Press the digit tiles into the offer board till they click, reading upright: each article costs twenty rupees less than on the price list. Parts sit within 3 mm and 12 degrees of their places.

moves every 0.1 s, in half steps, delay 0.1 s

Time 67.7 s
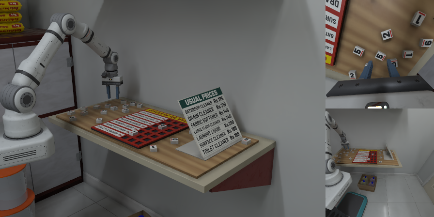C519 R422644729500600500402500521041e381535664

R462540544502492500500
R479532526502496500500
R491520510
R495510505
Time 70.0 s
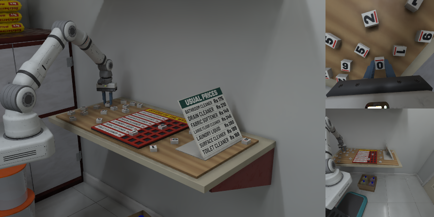C519 R415652736500600500401500516027e380538668

R552452432500510500500
R562464414500512500500
R566476407500514500500
R566482407498514500500
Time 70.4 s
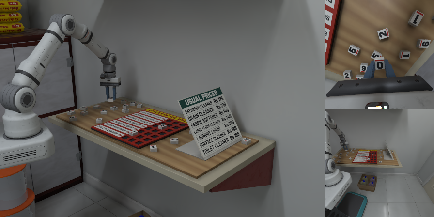C519 R426643722500600501403500524027e384530656

R566490407498514500500
R566494407498514500500
R568496407500516500500
R567496409500514500500
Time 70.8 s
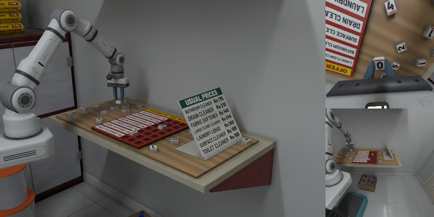C519 R439641702500600500406500533027e389526646

R566498409498514500500
R567498409498514500500
R568498407500514498500
R566500407500514498500
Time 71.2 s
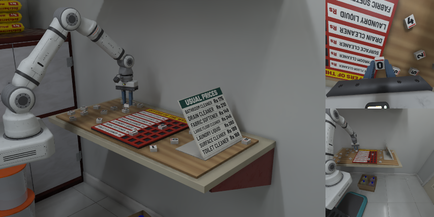C519 R453640684499600500410499543027e395525637

R564500407498514500500
R566500409498514500500
R567500409498514500500
R568500407500514500500
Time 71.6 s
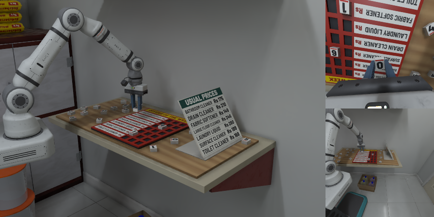C519 R466641664500600500415500552027e401526629

R568500407500516500500
R566504407500516500500
R566508409498514500500
R566512409498514500500
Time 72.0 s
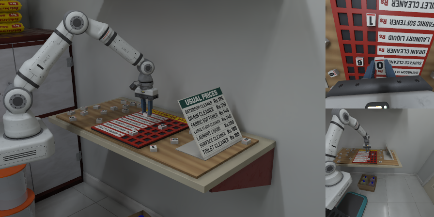C519 R480641645499600501421499561027e409529620

R562520414499514498500
R556528421500512498500
R544530439500508500500
R531530458500506500500
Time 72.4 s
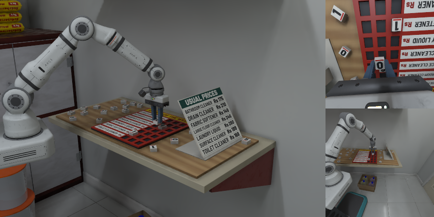C519 R492646628500600501426500568027e417536613

R515526479
R504522493
R500514500
R500508502
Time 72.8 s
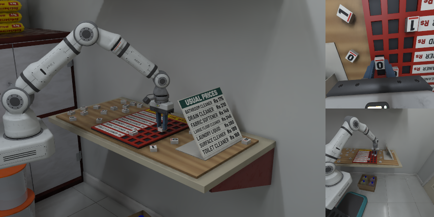C519 R495651624500600500428500569027e420538612

hold
R498500500
hold
hold
R500506500
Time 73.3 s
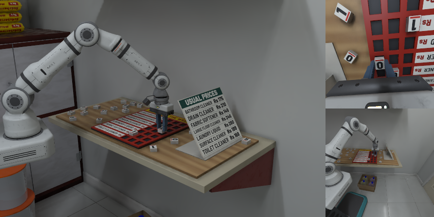C519 R495652624500600500428500569027e420539612

R500512500
R500522500
R500528500
R498532500
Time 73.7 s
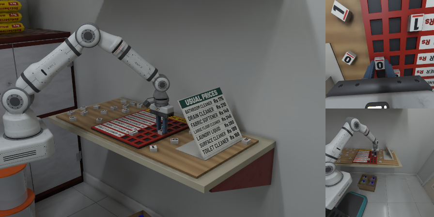C519 R495655624500600500428500569027e421540612

R500534500
R500518500
R500500500
R500496500
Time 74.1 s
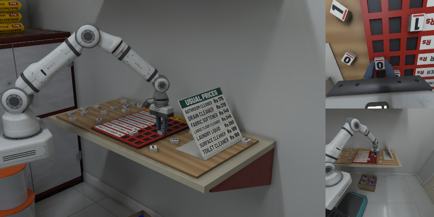C519 R495655624500600501428500569027e421540612

hold
R500494500
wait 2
R500496500500502500510
R500498500500502500506
hold
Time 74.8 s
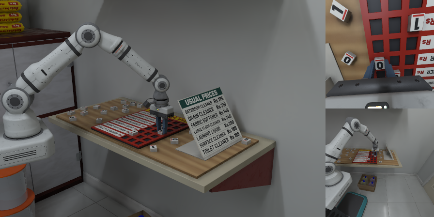C519 R495655624500600501428500569027e421540612

hold
R498498500
R498494500
R498478500
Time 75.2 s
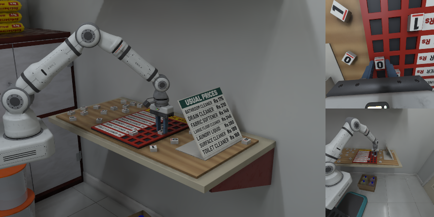C519 R495654624500600501428500570033e421539612

R497462495500496500508
R494458474498482500500
R488464448498464500500
R483476420500446500500
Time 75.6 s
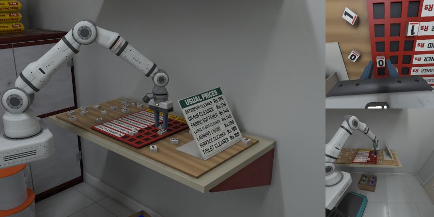C519 R494646619500600500420500560041e417535610

R477488402500434502500
R475498393500430502500
R474506395500430500500
R478516406500436500500
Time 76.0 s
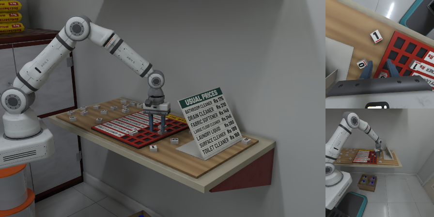C519 R489645599500600501401500517041e414531599

R481528419498446500500
R487532445498462501500
R492528467498476500500
R497518487
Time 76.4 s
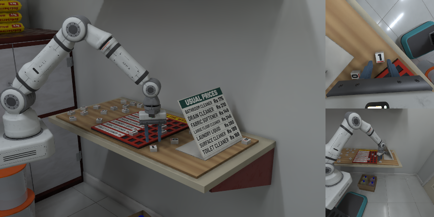C519 R486651586500600500401500487041e415532593

R499510496
hold
hold
hold
R502516500
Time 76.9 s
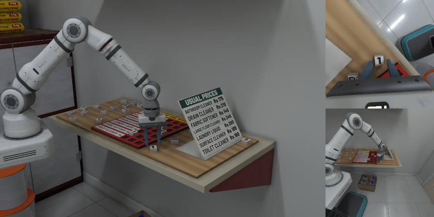C519 R485652586500600500401500486041e415532593

R504530501
R504528501
R502514499500500500477
R498506500
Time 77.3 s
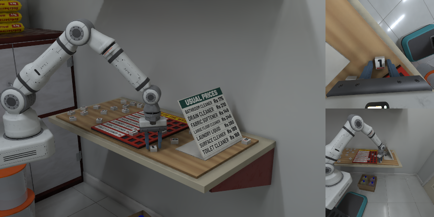C519 R486657586500600500401500486041e418535593

hold
R500502500
hold
hold
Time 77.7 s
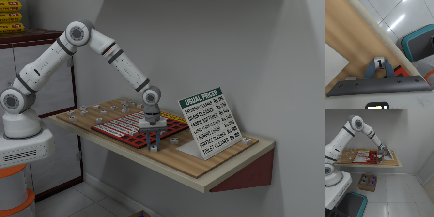C519 R486658586500600500401500486027e418535593

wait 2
R500480500
R498458501500496500500
R489446510500478500500
R477448519500456500500
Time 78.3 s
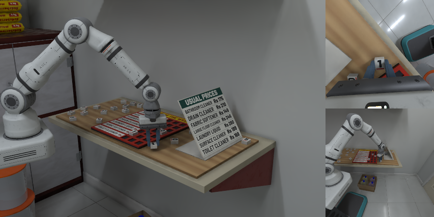C519 R485651586500600500402500480027e415532593

R466460531500434502500
R456474537500418502500
R453486540500410502500
R453490540500408500500
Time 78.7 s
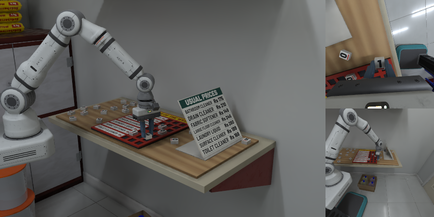C519 R477645593500600500426500432027e407525597

R453494540500408500500
R453496540500408500500
R452500538500408502500
R454500538500408502500
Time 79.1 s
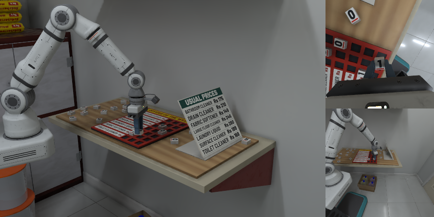C519 R468644602500600500483500401027e401520601

R453502540500408502500
R453504540500410500500
R456510537500414500500
R459516533500422500500
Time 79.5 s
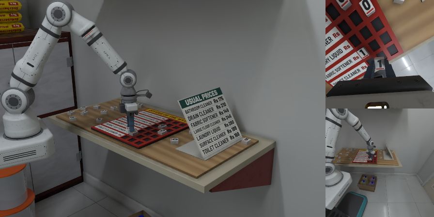C519 R458645610500600500545500411027e396517604

R469522527500440500500
R479524518500458500500
R490522508500478500500
R495522503
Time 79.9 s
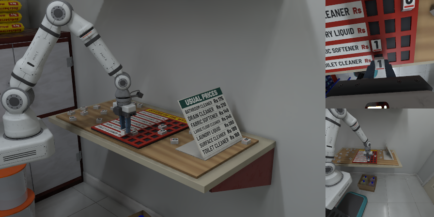C519 R454650614500600500572500430027e396517607

R500516500
R502508500500500500500
hold
R498500500
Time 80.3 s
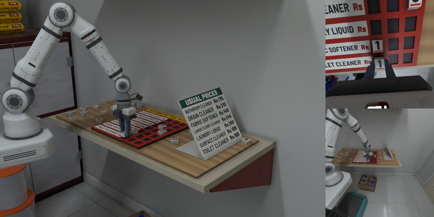C519 R453652614500600500572500431027e398519607

hold
hold
R500506500
R500512502
R500520502
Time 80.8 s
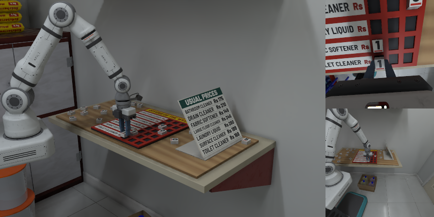C519 R453653614500600500572500430027e399519607

R500526502
R500528500
R499526498
R499514498
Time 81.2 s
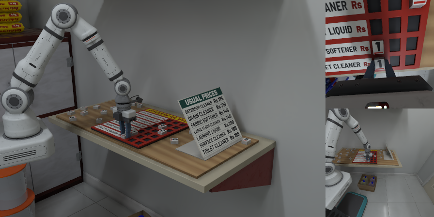C519 R453655614501600501572500430027e401520607

R499500498
R499496498
hold
hold
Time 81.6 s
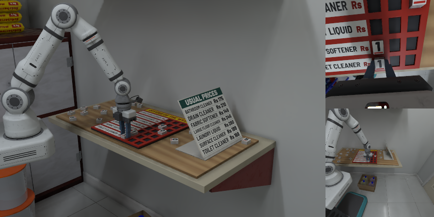C519 R453655614500600501572500430027e400520607

R499498498498500501510
R499498498498500501506
hold
hold
R500498500
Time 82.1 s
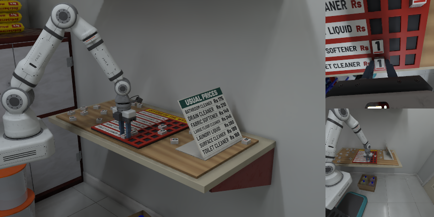C519 R453655614500600500572500430033e400520607

R500492500500500500500
R500476500
R497460503500500500508
R479450520500504500500
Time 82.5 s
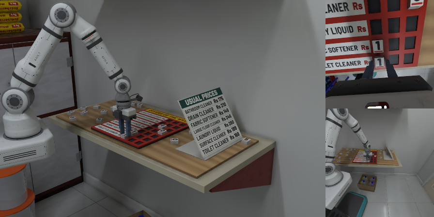C519 R453651614500600500572500430033e397518607

R456450539500506500500
R432460558500510500500
R419474571500512500500
R411486577500514500500
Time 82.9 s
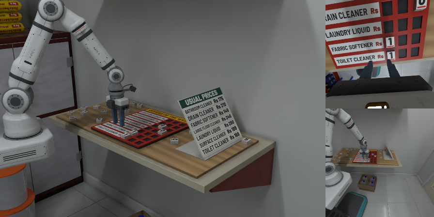C519 R441642625500600500567499426041e384511610

R411492577502514500500
R411496577502514500500
R411498577501514502500
R411498579501512502500
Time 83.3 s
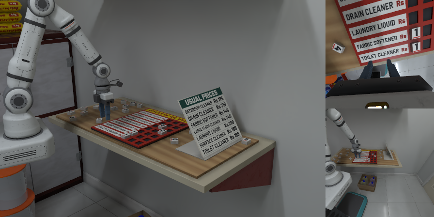C519 R423641641500600499559499420041e373508615

R411500579502512500500
R409500579502514500500
R409502579501514502500
R411504579501514502500
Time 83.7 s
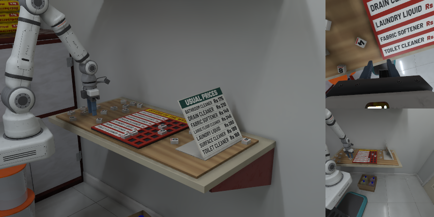C519 R405641657501600500551499414041e365507620

R411506579501514502500
R411512579502514500500
R411518577502514500500
R419532571501512502500
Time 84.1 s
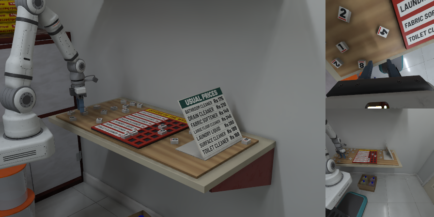C519 R387643673501600500543499410041e360508627

R431540561501510502500
R455540542501506502500
R473534524501504502500
R489522512
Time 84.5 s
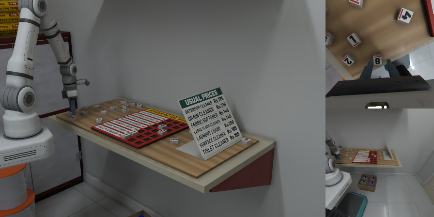C519 R377651682500600500538500407041e359511638

R497512505
R500504502500500500500
hold
hold
